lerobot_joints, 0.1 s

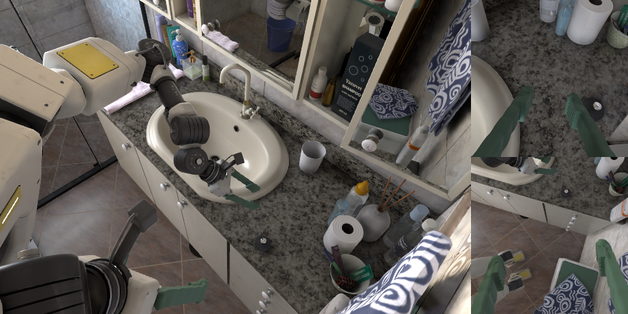R joints 150 25 -79 120 -71 25 -56, 427 -10 1272, 14 41 -90, 97 -25 4, 124. L joints 80 66 -76 128 -40 -59 -60, 573 356 926, 72 4 -69, 5 -100 0, 46. Torso joints 463. Camera 553 -154 1770, -5 62 -79, 99 10 2
{"right_j1.pos": 150.5, "right_j2.pos": 24.8, "right_j3.pos": -78.7, "right_j4.pos": 120.0, "right_j5.pos": -70.8, "right_j6.pos": 25.0, "right_j7.pos": -56.1, "right_grip.pos": 100, "left_j1.pos": 80.1, "left_j2.pos": 66.0, "left_j3.pos": -76.3, "left_j4.pos": 127.7, "left_j5.pos": -39.6, "left_j6.pos": -59.1, "left_j7.pos": -59.5, "left_grip.pos": 37, "t1.pos": 462.9}

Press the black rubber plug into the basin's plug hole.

{"right_j1.pos": 150.5, "right_j2.pos": 24.8, "right_j3.pos": -78.6, "right_j4.pos": 120.0, "right_j5.pos": -70.8, "right_j6.pos": 25.1, "right_j7.pos": -56.1, "right_grip.pos": 100, "left_j1.pos": 80.7, "left_j2.pos": 58.8, "left_j3.pos": -77.0, "left_j4.pos": 124.8, "left_j5.pos": -41.8, "left_j6.pos": -60.9, "left_j7.pos": -59.2, "left_grip.pos": 37, "t1.pos": 462.5}
